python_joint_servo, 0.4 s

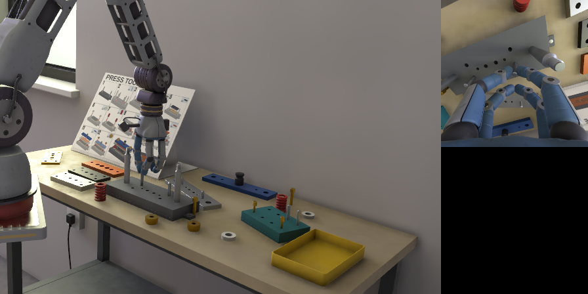R joints -28 26 125 1 29 -76, 674 208 879, 0 1 -100, -21 98 1, 4, tips 18 -9 147, 18 10 147, -18 6 146, -18 -6 146. Torso joints 395. Camera 324 -1136 1308, 37 89 -25, 93 -36 8
arm.servo_j([-0.487, 0.447, 2.187, 0.025, 0.502, -1.322])
arm.gripper.move(0.004)
arm.move_thumb(0.018, -0.009, 0.147)
arm.move_index(0.018, 0.010, 0.147)
arm.move_middle(-0.018, 0.006, 0.146)
arm.move_ring(-0.018, -0.006, 0.146)
torso.move(0.395)

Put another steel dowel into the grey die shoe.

arm.servo_j([-0.489, 0.474, 2.189, 0.027, 0.473, -1.322])
arm.gripper.move(0.000)
arm.move_thumb(0.018, -0.003, 0.145)
arm.move_index(0.018, 0.002, 0.144)
arm.move_middle(-0.018, 0.001, 0.144)
arm.move_ring(-0.018, -0.001, 0.144)
